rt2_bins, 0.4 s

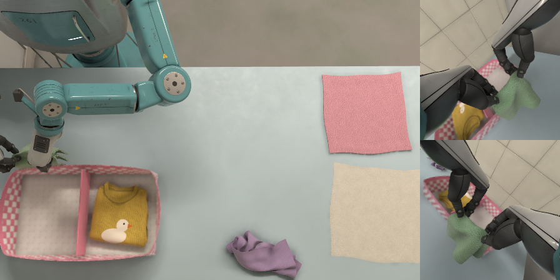R 510 -68 957, -5 18 -98, 97 24 -1, 3, tips 16 37 124, 21 55 126, 4 56 125. L 512 14 957, -5 -18 -98, -97 24 1, 1, tips 16 -36 125, 22 -51 126, 3 -52 124. Base. Camera 733 442 2042, -23 0 -97, 1 100 0

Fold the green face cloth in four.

0 164 132 123 128 138 128 255 128 128 128 128 128 128 128 128 128 164 133 124 128 138 129 255 128 128 128 128 128 128 128 128 128 128 128 128
